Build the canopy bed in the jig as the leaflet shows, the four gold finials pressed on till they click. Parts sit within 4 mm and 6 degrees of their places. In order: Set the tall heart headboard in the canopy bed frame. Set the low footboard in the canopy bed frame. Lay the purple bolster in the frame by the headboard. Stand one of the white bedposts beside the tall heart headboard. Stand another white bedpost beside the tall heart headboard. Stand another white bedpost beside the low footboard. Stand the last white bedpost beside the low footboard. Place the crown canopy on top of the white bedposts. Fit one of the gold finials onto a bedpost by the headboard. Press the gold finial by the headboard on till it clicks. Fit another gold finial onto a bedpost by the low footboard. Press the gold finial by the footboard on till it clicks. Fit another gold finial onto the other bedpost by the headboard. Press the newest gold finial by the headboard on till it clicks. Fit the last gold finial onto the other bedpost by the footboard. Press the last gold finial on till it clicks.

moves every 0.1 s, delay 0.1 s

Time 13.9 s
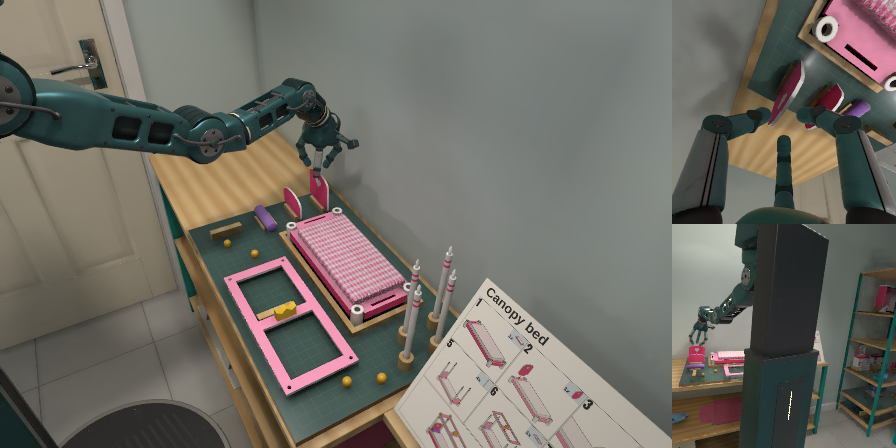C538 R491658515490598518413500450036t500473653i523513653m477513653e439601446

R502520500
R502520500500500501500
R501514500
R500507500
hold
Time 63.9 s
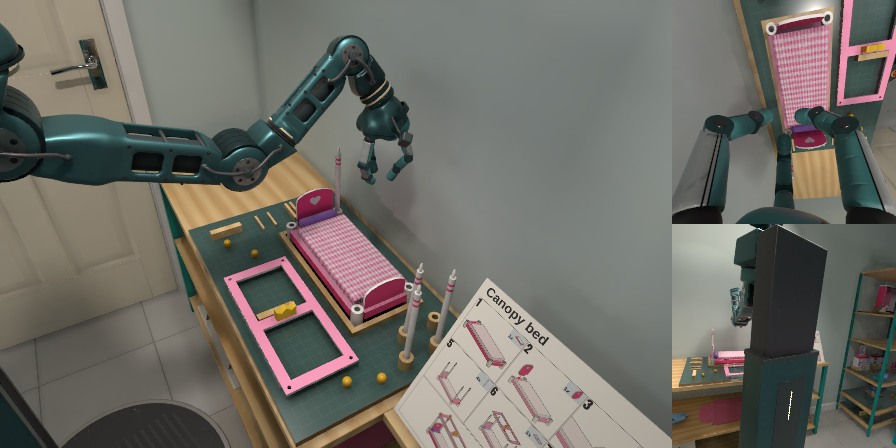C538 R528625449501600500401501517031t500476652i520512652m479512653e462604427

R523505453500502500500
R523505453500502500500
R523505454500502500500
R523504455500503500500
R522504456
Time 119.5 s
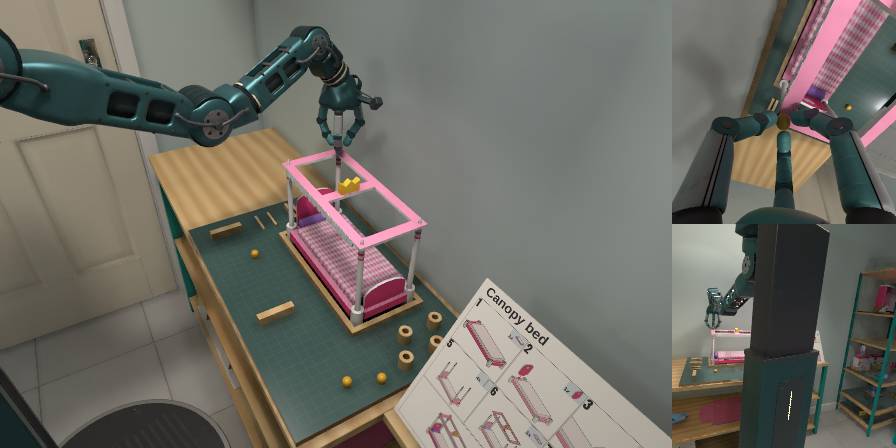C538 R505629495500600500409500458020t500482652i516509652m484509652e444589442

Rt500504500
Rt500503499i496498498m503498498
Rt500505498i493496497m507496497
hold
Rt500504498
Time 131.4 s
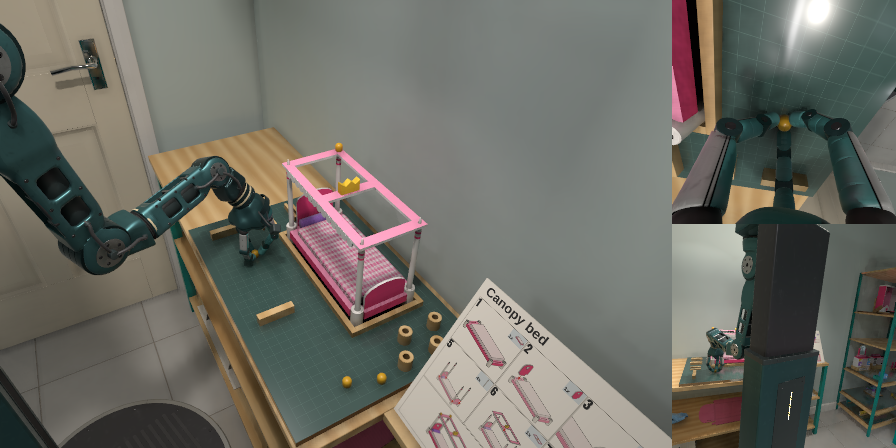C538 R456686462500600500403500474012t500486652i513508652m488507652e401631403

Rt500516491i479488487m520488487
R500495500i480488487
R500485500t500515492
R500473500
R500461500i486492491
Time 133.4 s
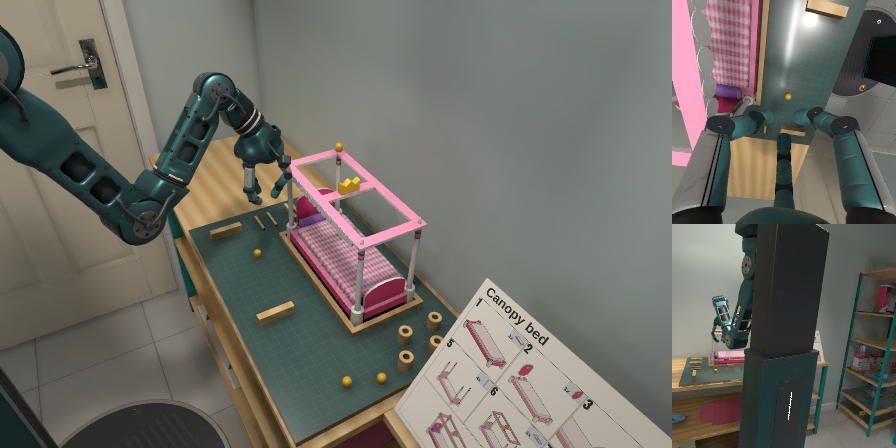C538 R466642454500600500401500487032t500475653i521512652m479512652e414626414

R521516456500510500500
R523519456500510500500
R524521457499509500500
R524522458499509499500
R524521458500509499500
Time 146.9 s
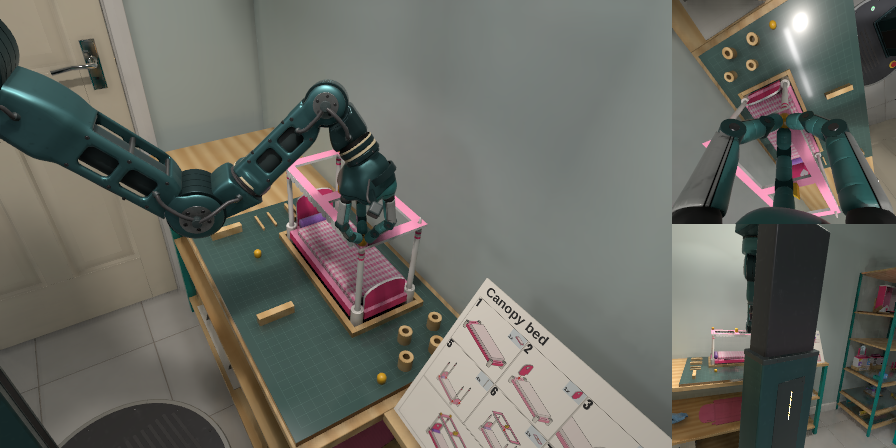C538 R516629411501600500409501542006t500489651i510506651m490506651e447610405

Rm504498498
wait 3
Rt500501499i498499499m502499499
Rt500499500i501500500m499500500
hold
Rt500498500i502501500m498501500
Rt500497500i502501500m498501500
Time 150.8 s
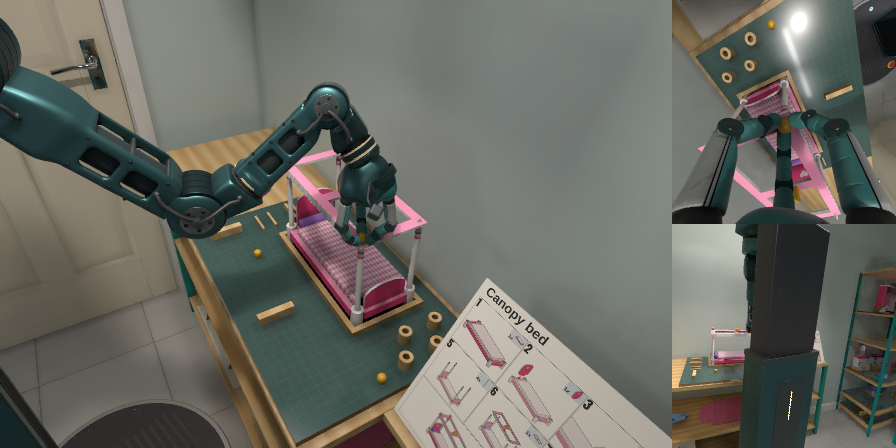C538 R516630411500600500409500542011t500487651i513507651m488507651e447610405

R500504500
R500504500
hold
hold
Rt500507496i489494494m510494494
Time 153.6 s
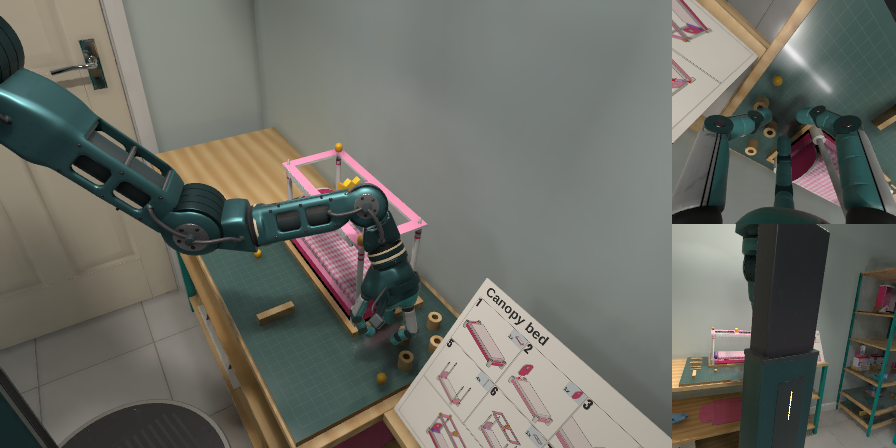C538 R526665385499600501435499576035t500475653i522513652m477513652e449610394

R500528487500505499500
R499524489500504500500
R500519491499503499500
R500515494499502499500
R500509496500501500500
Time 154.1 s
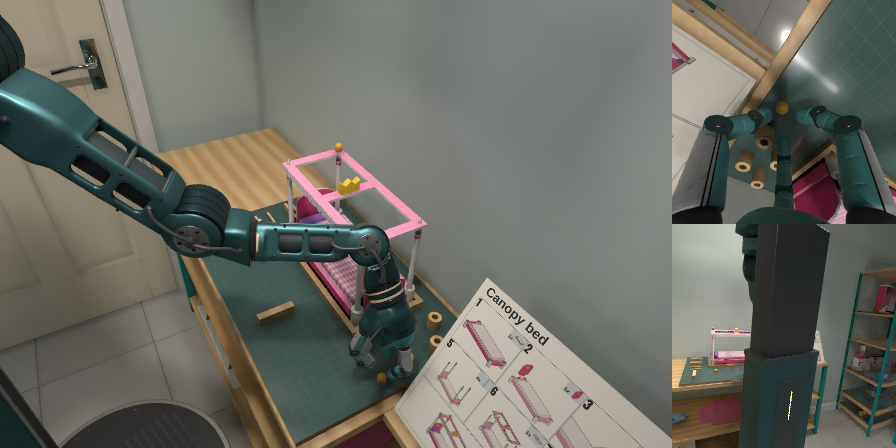C538 R526679379500600500442500581035t500475653i522513652m477513652e451608391

R500504498500501500500
hold
hold
hold
hold
R500506500
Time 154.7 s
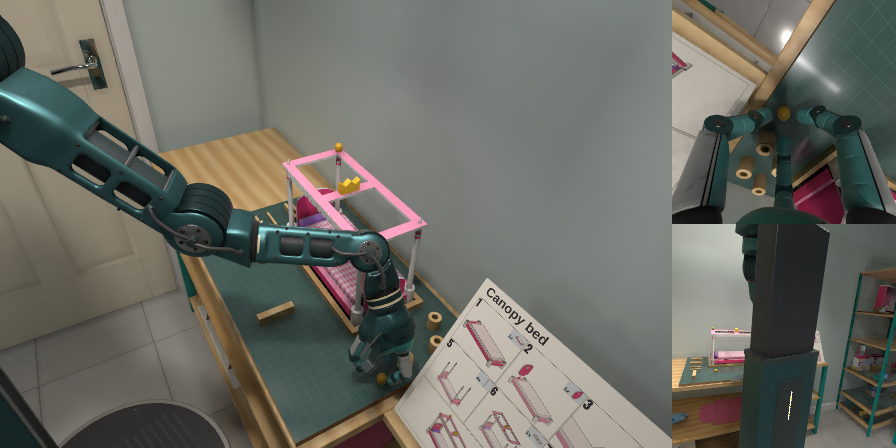C538 R526680378500600500443500582035t500475653i522513652m477513652e452607391

R500513500
R500515499
R500513500
hold
R500502500
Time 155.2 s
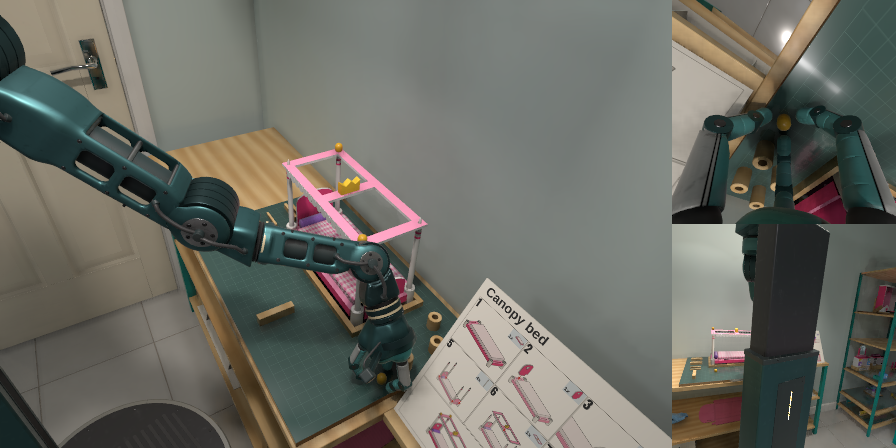C538 R526686378500600500443500582035t500475653i522513652m477513652e455604391

hold
hold
Rt500503500i498499500m502499500
Rt500508500i493496500m507496500
Rt500511500i490494500m510494500
Rt500503499i497498499m503498499
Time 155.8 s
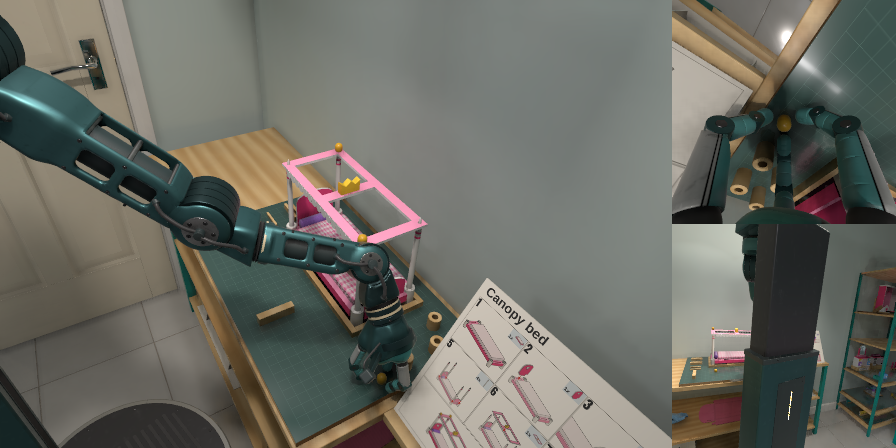C538 R526687378500600500443500582027t500480653i519511652m481511653e455604391

Rt500510496i488493494m513493494
Rt500503500i497499500m503498500
Rt500506498i493496497m507496497
Rt500513494i484491491m517490491
Rt500520488i475485482m525485482
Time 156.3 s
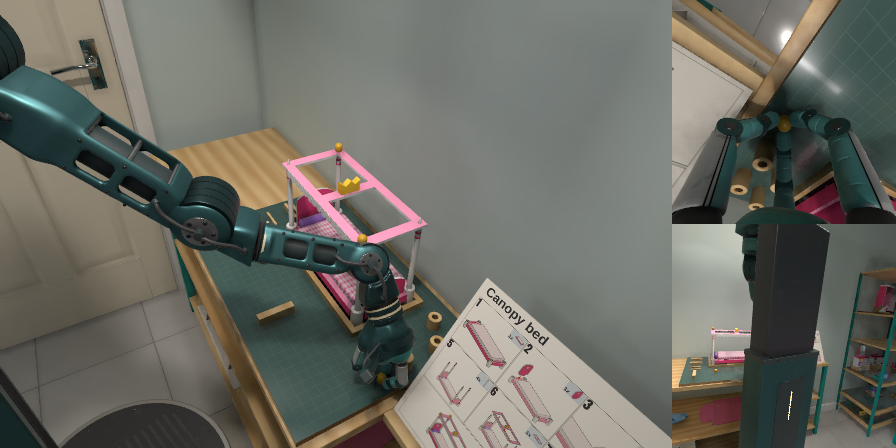C538 R526686378500600500443500582015t500485652i514508652m486508652e455604391

Rt500517490i478487485m522487485
R500498500t500516491i480488487m521488486
R500490500t500515492i481489488m520489487
R501480502500499500500t500514492
R504471511500498500500
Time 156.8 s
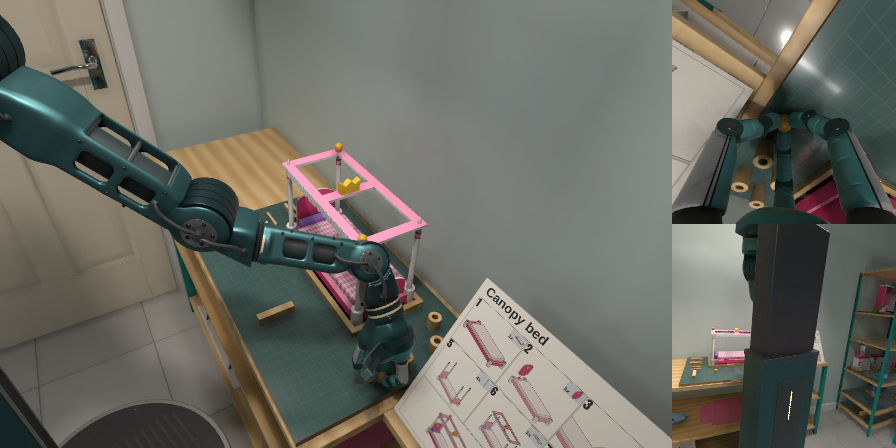C538 R526683378500600500443500582012t500487651i512507651m487507651e452607391

R508464520500496500500
R510459526500495501500
R512457528500494501500
R513457530500494500500
R512456530500494500500
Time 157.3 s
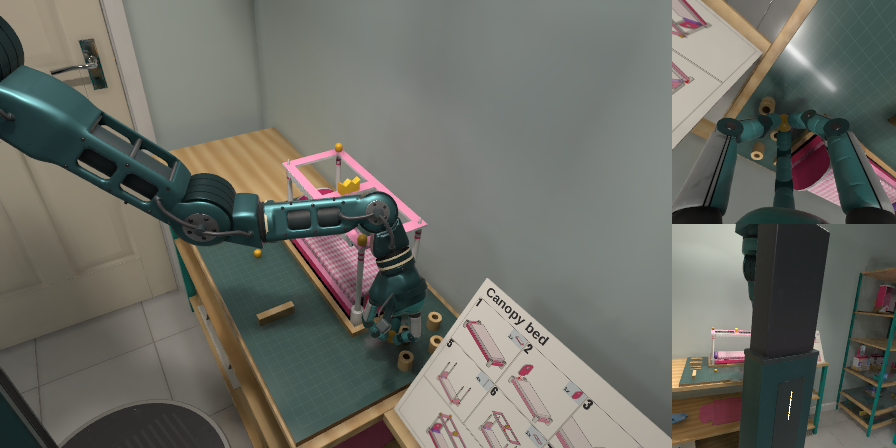C538 R531665389500600500436500577012t500487651i512507651m487507651e454605396

R512456530500494501500
R512457530500494501500
R512458531501494500500
R511461532501494500500
R510465532500493500500
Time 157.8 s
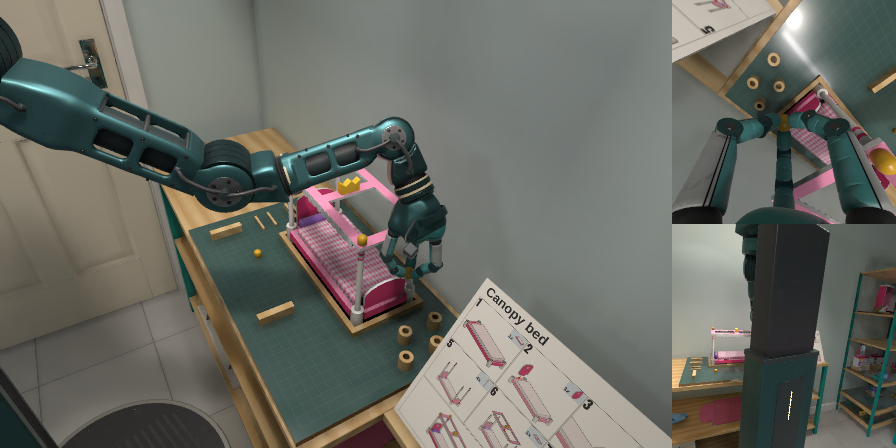C538 R538641405500600500428500569011t500487651i512507651m487507651e461594404

R509470531500493500500
R508476529500494500500
R507480527500495500500t500509496i488493492m512493492
R505486524500495500500t500508496i489493493m511494493
R504492519501496500500t500493504i506503504m494503504
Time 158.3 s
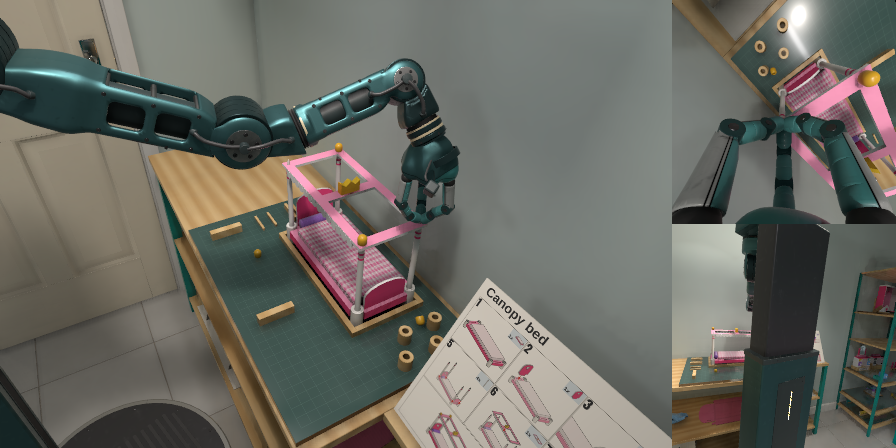C538 R543624423500600500420500560000t500493648i506504648m494503647e467578415

R503502511t500499501i498499500m502499500
R501509503t500494503i505503504m495503504
R500507500t500500501i499500500m500500501
Rt500496502i504503503m495503503
Rt500498502m497502502
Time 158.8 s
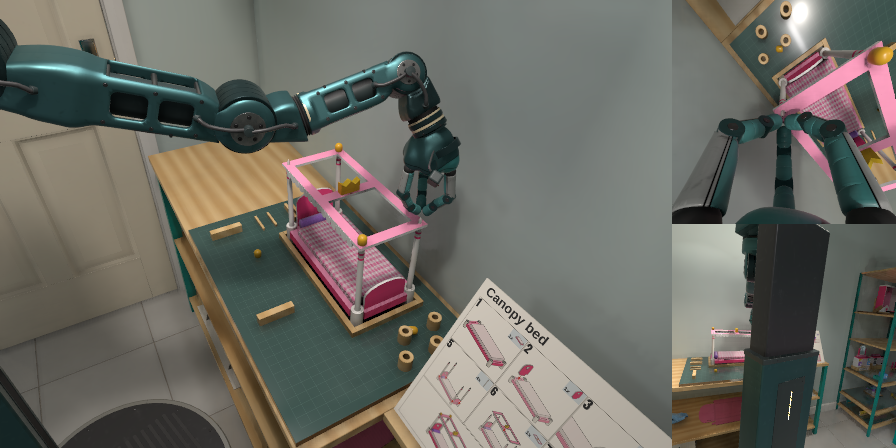C538 R543626428500600501418499558005t500488651i509505651m491505651e467577416

Rt500498501
Rt500498501i503502501m497502501
R495495498t500493500i507504500m493504500
R488489496t500489500i510506500m490506500
R481485494
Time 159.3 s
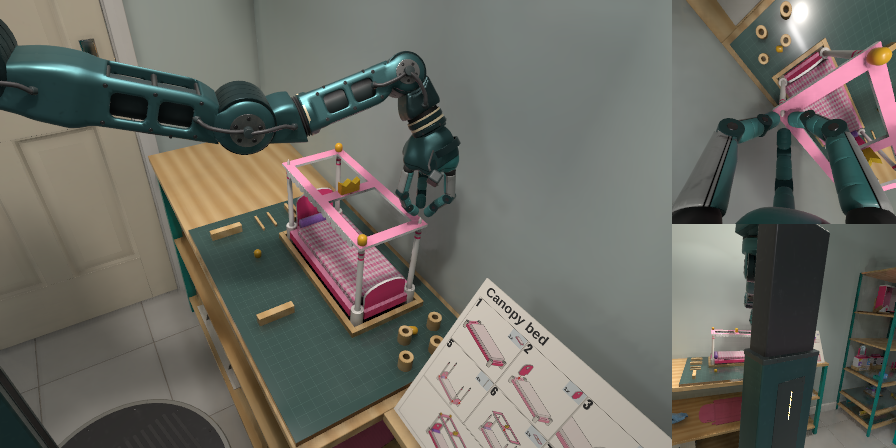C538 R543625427500600501418500558014t500484653i513508653m487508653e467578416

R477482494
R479483494
R484487495
R491493497
R497498499
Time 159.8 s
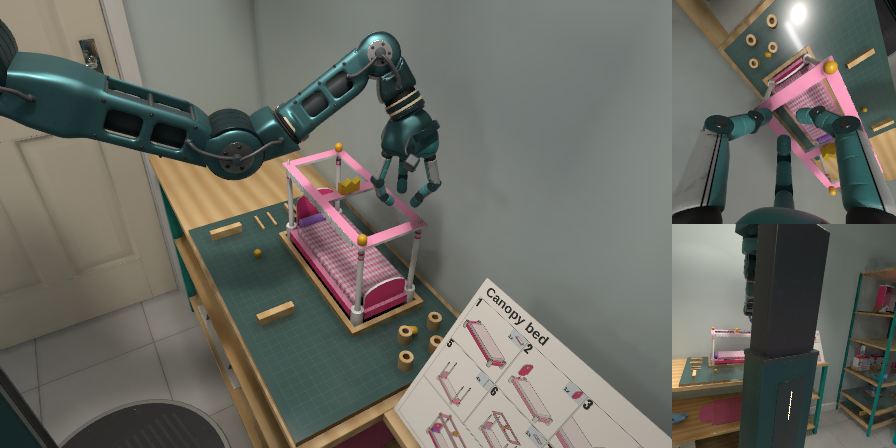C538 R532616424500600501418500558034t500475653i522513653m478513653e462589414

hold
hold
R500499500
B500500503
B500500509
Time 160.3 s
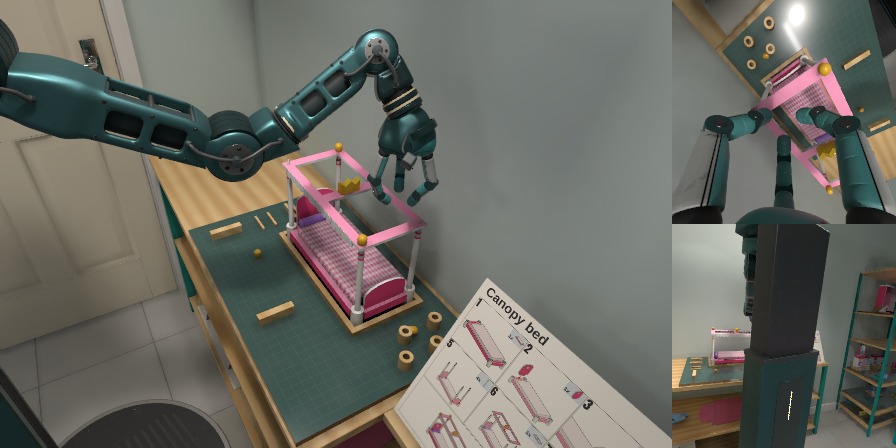C538 R532616424500600501418500558034t500475653i522513653m478513653e462589415

B500500518
B500500526
R499500502 B500500533
B500500540
B500500546
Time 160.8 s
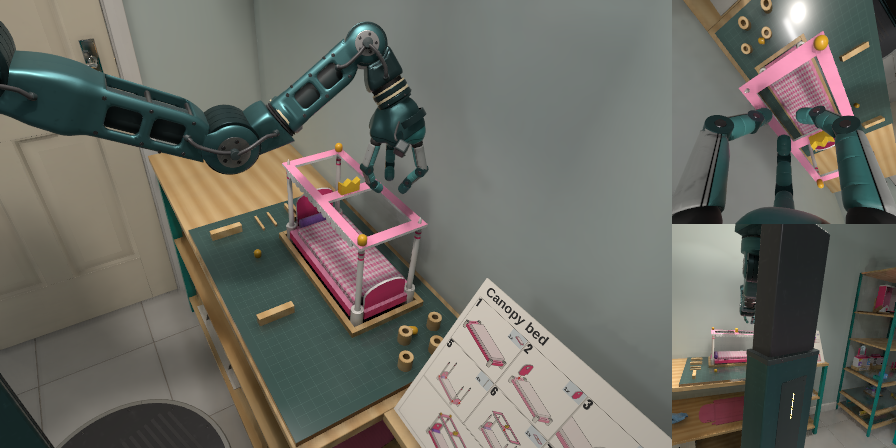C538 R527616438500600501413499550034t500475653i522513653m478513653e457589423

B500500553
B500500559
R499500501 B500500564
B500500568
B500500572
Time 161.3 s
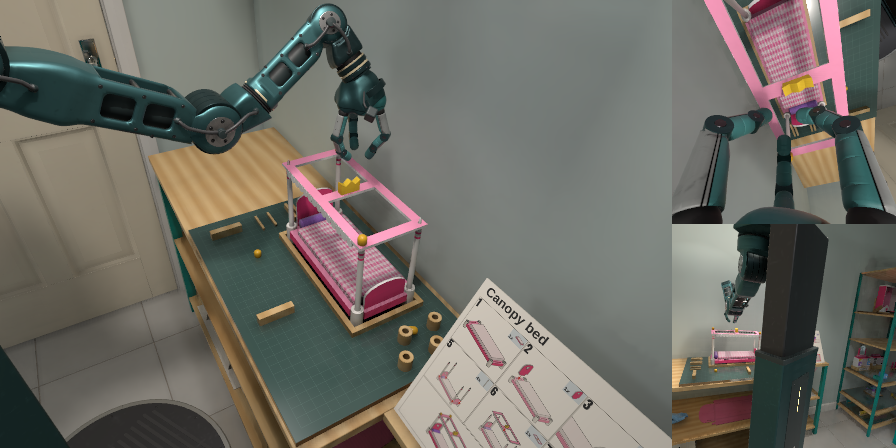C538 R509616469500600501404499530034t500475653i522513653m478513653e444589441

B500500575
B500500578
B500500581
B500500582
B500500582
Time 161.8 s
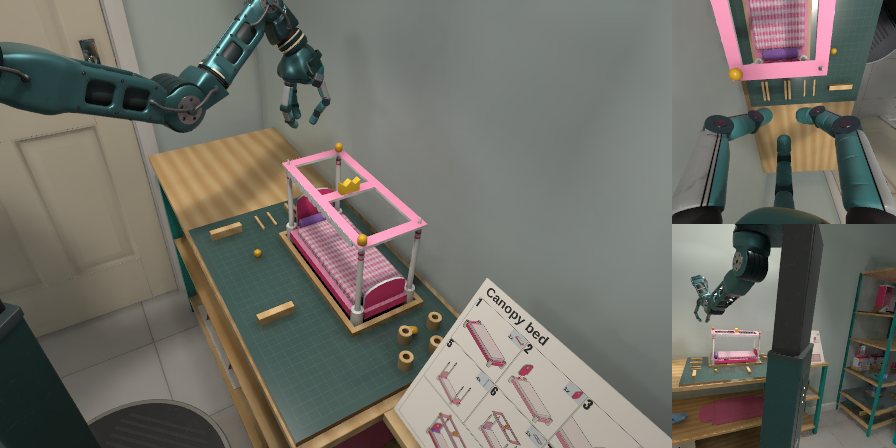C538 R480616501499600500400499503034t500475653i522513653m478513653e427589455

B500500582
B500500581
B500500579
B500500577
B500500574
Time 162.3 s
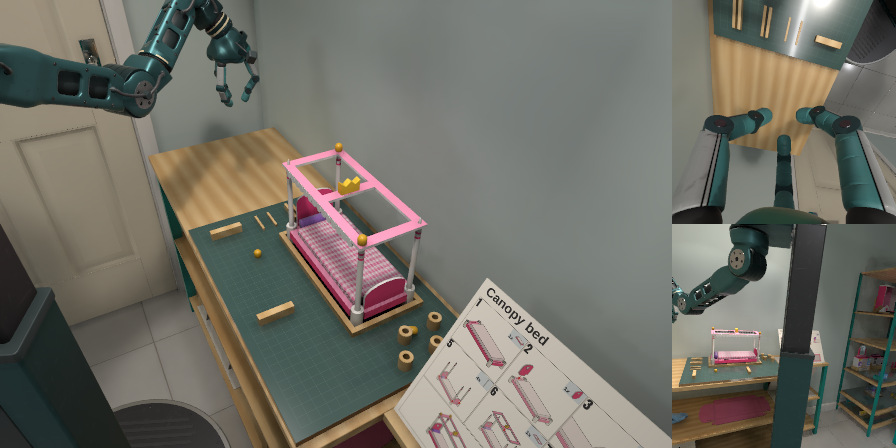C538 R431616528499600500405500470034t500475653i522513653m478513653e395589467

B500500570
B500500565
B500500559
B500500554
B500500548
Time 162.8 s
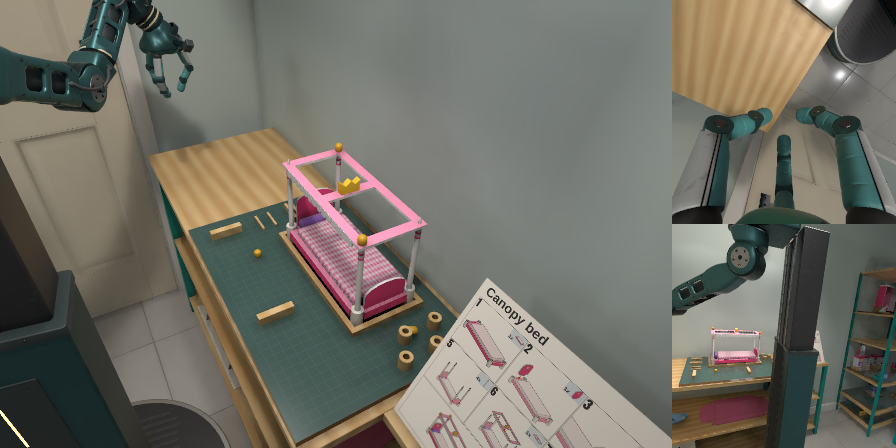C538 R392616537500600500415500447034t500475653i522513653m478513653e372589469

B500500541
R501500500 B500500534
B500500527
B500500519
R501500500 B500500511
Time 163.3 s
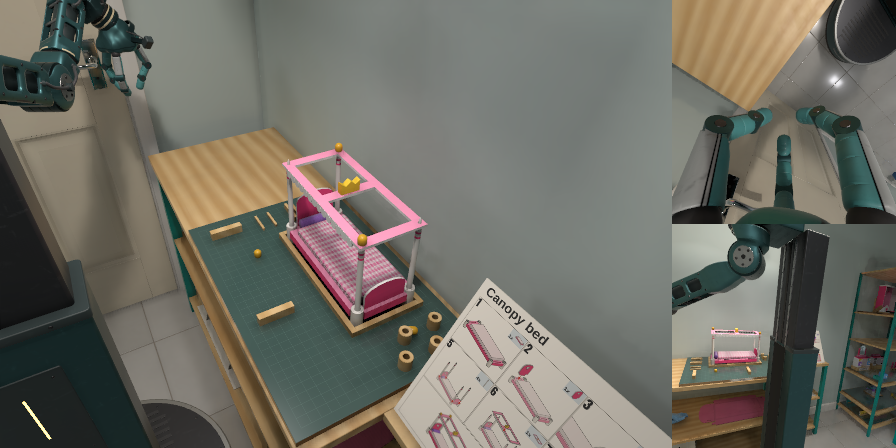C538 R370616537500600500423500436034t500475653i522513653m478513653e361589467

R502500500 B499500504
B493500501
B482500500
R501498498 B471500499
B460500499
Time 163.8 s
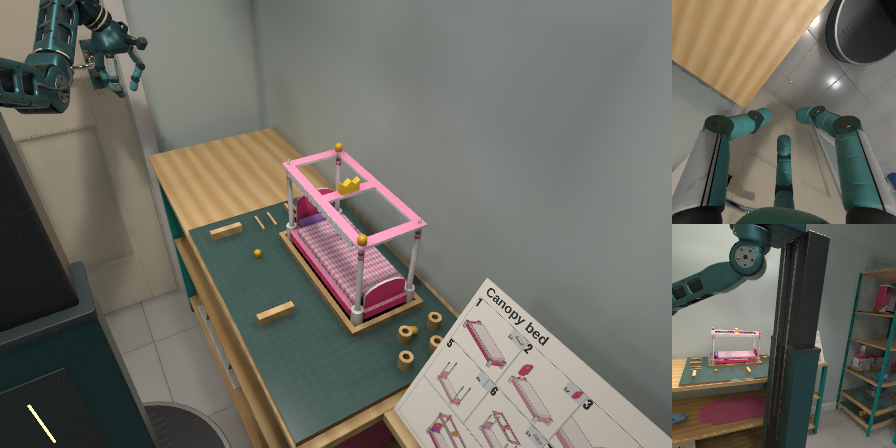C538 R370617533500600499424499435034t500475653i522513653m478513653e364589461

B451500500
B444500500
B439500500
B436500500
B436500500
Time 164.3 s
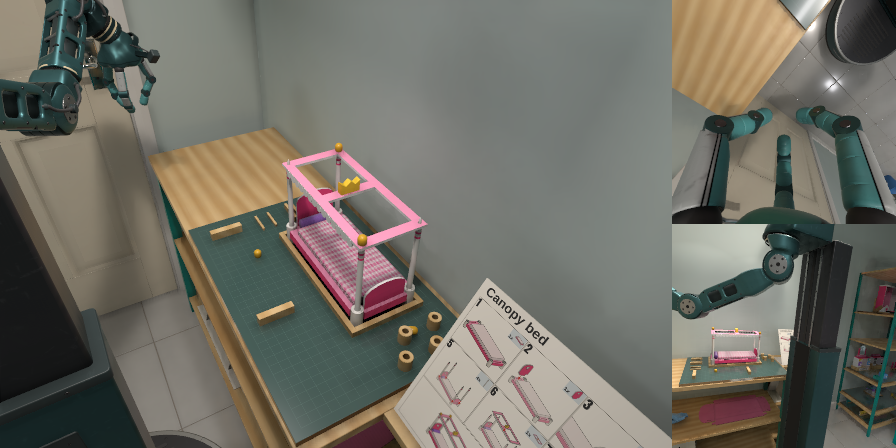C538 R386616507499600500424499435034t500475653i522513653m478513653e380589434

B438500500
B442500500
B448500500
B456500500
B465500500
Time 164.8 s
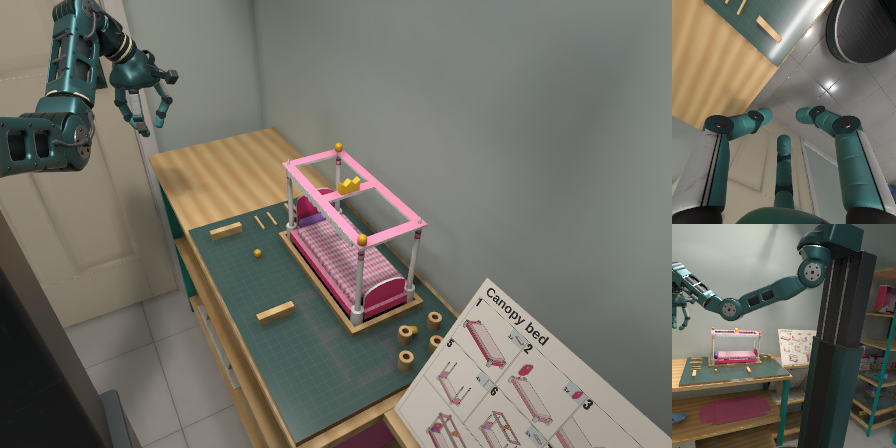C538 R402615482499600500424500435034t500475653i522513653m478513653e394589412

B476500500
B488500500
B497500498
B501500493
B501500486
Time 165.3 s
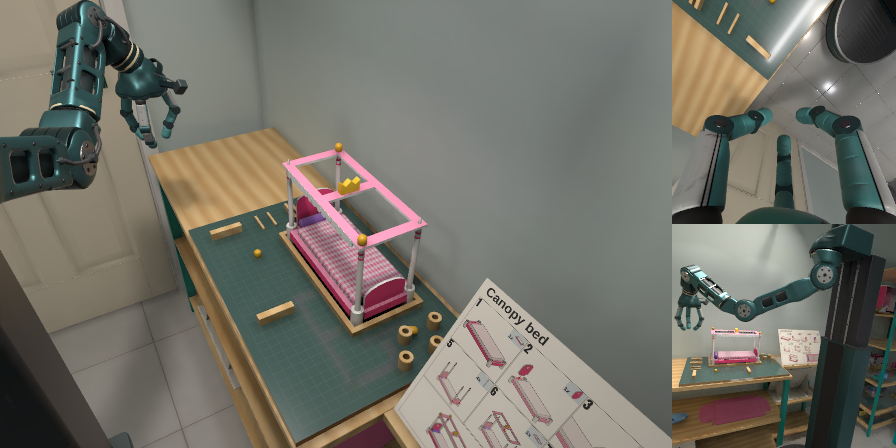C538 R408616472499600500424500435034t500475653i522513653m478513653e400589403

B500500479
B500500472
R502499498 B500500466
R501500500 B500500460
B500500455
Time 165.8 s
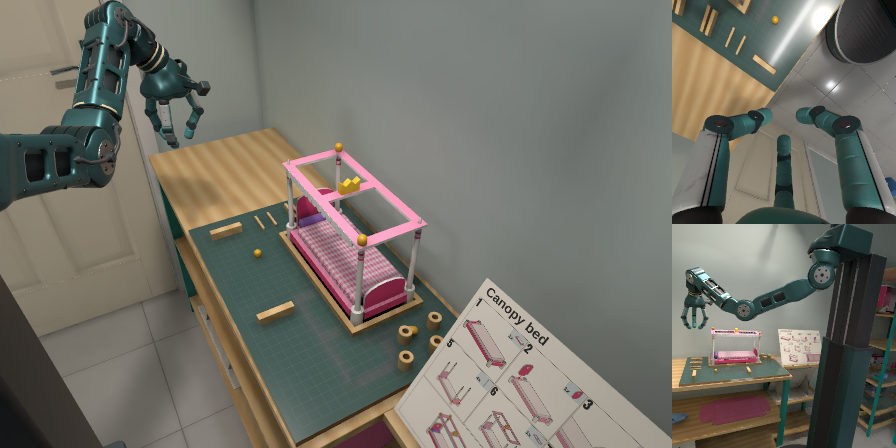C538 R422615473499600500419500442034t500475653i522513653m478513653e408589404

B500500449
R501500500 B500500444
R502499499 B500500439
B500500435
B500500431
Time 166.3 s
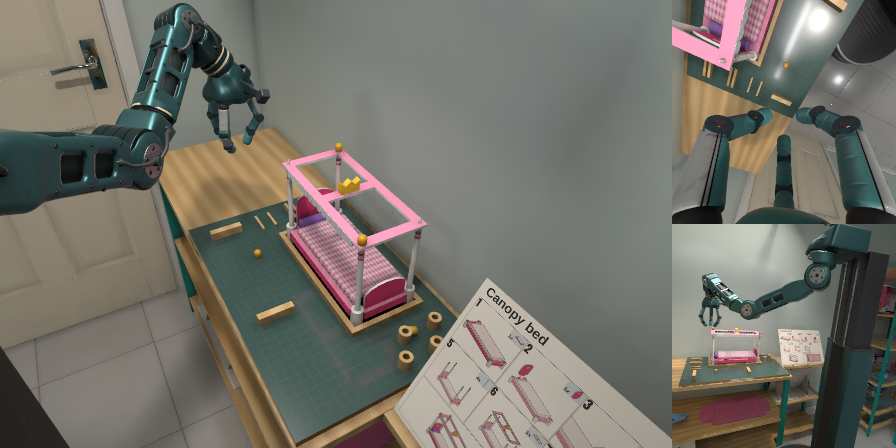C538 R458616467499600500408500461034t500475653i522513653m478513653e432589403

B500500427
B500500424
B500500421
B500500419
B500500418
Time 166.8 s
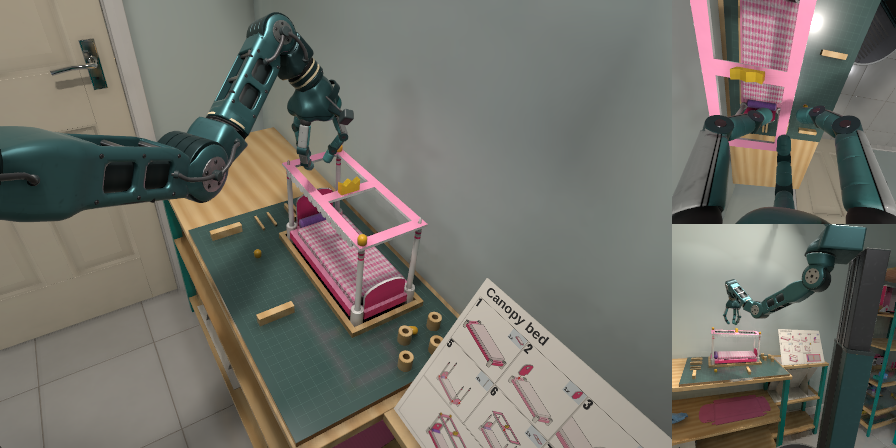C538 R501616449499600500401499490034t500475653i522513653m478513653e458589395

R500500499 B500500417
B500500416
B500500416
R500500500 B500500417
B500500418
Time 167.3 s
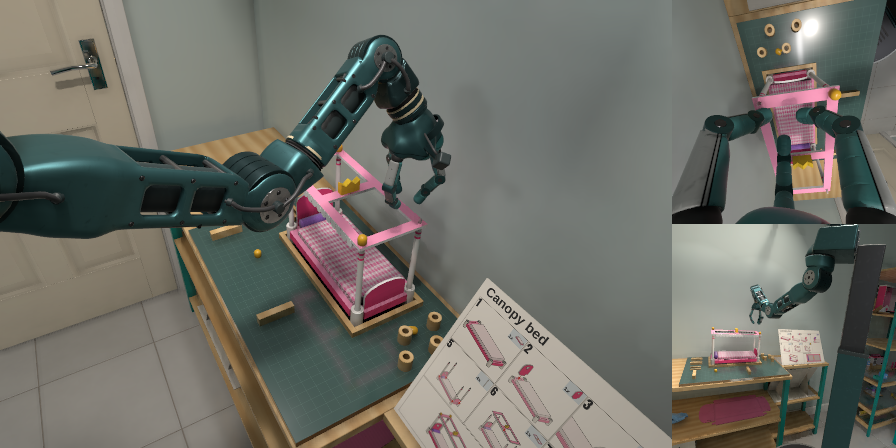C538 R541616415499600500402499521034t500475653i522513653m478513653e482589378

B500500421
B500500423
B500500426
B500500429
B500500433
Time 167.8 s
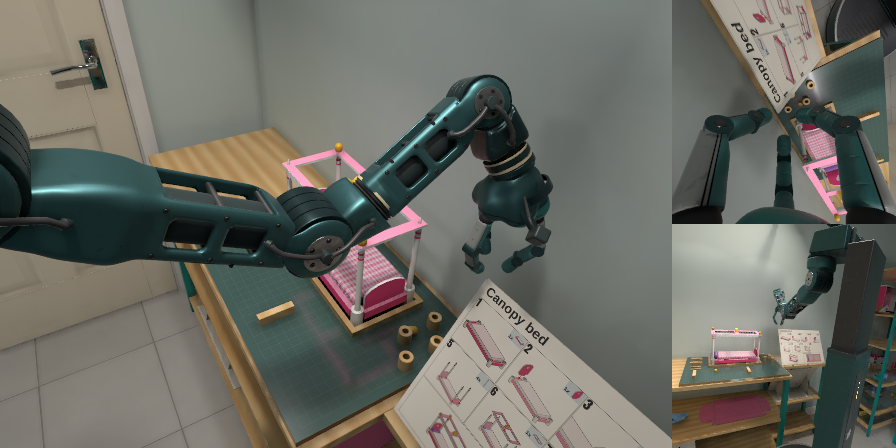C538 R564616378500600501412499547034t500475653i522513653m478513653e496589360

B500500437
B500500442
R499500501 B500500447
B500500453
B500500459
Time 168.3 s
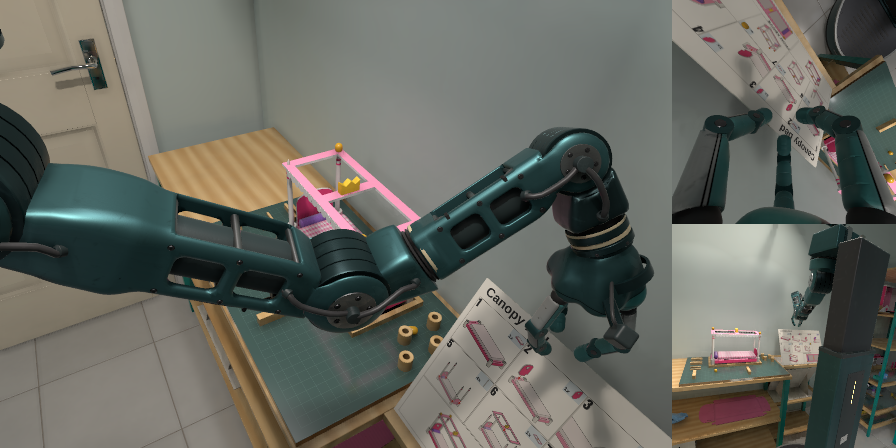C538 R575616342500600501425499566034t500475653i522513653m478513653e505589340

R500500501 B500500465
B500500471
B500500477
B500500484
R500499502 B500500491
